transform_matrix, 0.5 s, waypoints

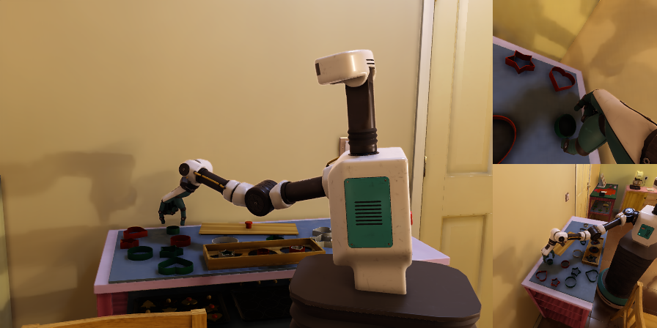R 701 -449 53, 0 0 -100, 100 -3 0, 40, tips 15 9 125, 15 84 126, 6 43 74, -10 40 66, -22 39 60. Base. Camera 15 1090 532, 25 -95 -16, -97 -26 0
matrix: 0.029 1.000 0.002 0.701 1.000 -0.029 0.000 -0.449 0.000 0.002 -1.000 0.053; gripper: 0.040; thumb: 0.015 0.009 0.125; index: 0.015 0.084 0.126; middle: 0.006 0.043 0.074; ring: -0.010 0.040 0.066; little: -0.022 0.039 0.060
base: 0.000 0.000 0.000

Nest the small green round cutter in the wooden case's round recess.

matrix: 0.030 1.000 0.005 0.701 1.000 -0.030 0.004 -0.449 0.004 0.005 -1.000 0.031; gripper: 0.041; thumb: 0.015 0.008 0.125; index: 0.015 0.085 0.126; middle: 0.006 0.044 0.074; little: -0.021 0.039 0.059
